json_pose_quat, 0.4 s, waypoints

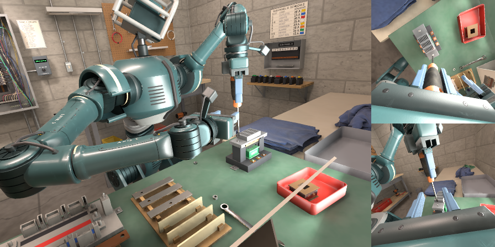R 398 -74 221, -4 100 -5, 100 4 0, 44. L 390 27 249, 1 0 -100, 51 -86 1, 33. Base. Camera 643 -582 401, -58 75 -33, 81 58 -10
{"right": {"position": [0.398, -0.074, 0.221], "rotation": [0.496, -0.504, -0.522, -0.477], "gripper": 0.044}, "left": {"position": [0.390, 0.027, 0.249], "rotation": [0.002, 0.965, 0.263, 0.002], "gripper": 0.033}, "base": [0.000, 0.000, 0.000]}

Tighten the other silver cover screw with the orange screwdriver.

{"right": {"position": [0.398, -0.074, 0.220]}, "left": {"position": [0.391, 0.028, 0.250], "rotation": [0.001, 0.867, 0.497, 0.002], "gripper": 0.000}}
